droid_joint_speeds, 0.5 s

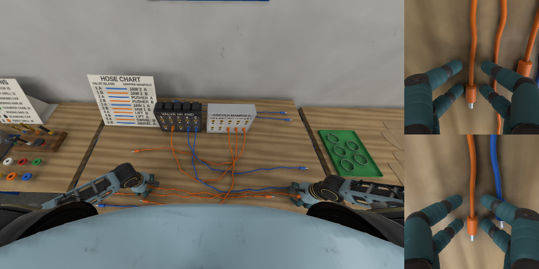R joints -8 92 -60 108 55 -28 49, 193 -452 865, 0 0 -100, 99 -17 0, 22, tips 19 -19 131, 19 19 131, -19 19 131, -19 -19 131. L joints -20 58 -33 120 31 -67 38, 237 271 865, 1 0 -100, -99 14 -1, 22, tips 18 19 131, 19 -19 131, -19 -19 131, -19 19 131. Torso joints 891. Base. Head 0 60. Camera 117 -1 1576, 51 0 -86, 0 -100 0

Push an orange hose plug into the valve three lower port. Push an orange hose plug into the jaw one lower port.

[0.00, 0.00, 0.00, 0.00, 0.00, 0.00, 0.00, 0.94, 0.000, 0.017, -0.001, 0.000, -0.015, -0.001, 0.000, -0.016, -0.001, 0.000, 0.014, 0.001, 0.00, 0.00, 0.00, 0.00, 0.00, 0.00, 0.00, 0.96, 0.002, -0.019, 0.000, 0.000, 0.018, 0.000, 0.000, 0.016, 0.000, 0.000, -0.016, -0.001, 0.000, 0.000, 0.000, 0.000, 0.00, 0.00]
